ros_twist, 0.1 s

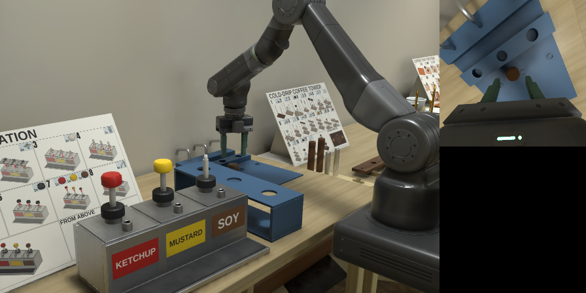R 661 -96 64, 0 0 -100, -48 -88 0, 55. Base. Camera -300 997 503, 66 -70 -28, -73 -69 1

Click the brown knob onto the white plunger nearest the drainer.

twist: {linear: {x: -0.002, y: -0.001, z: -0.066}, angular: {x: 0.00, y: 0.00, z: 0.00}}
gripper: {position: 0.055}
cmd_vel: {linear: {x: 0.000, y: 0.000}, angular: {z: 0.00}}
